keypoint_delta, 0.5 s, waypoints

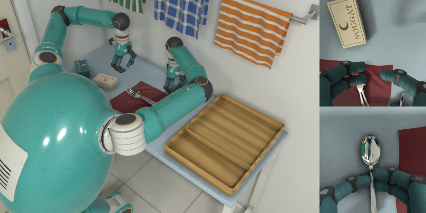R 81 963 1138, 6 99 -11, -71 -4 -70, 1, tips 0 -10 128, 12 7 130, -12 8 130. L -150 874 1191, 1 100 0, 66 0 75, 21, tips 0 20 130, 12 -18 130, -12 -18 130. Base. Camera 966, 1 68 73, 100 -1 0

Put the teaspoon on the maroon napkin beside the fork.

R499486500498499496504499502t500506496i500494497m500496497 L500500500503500503497500496t500501500i500500500m500500500
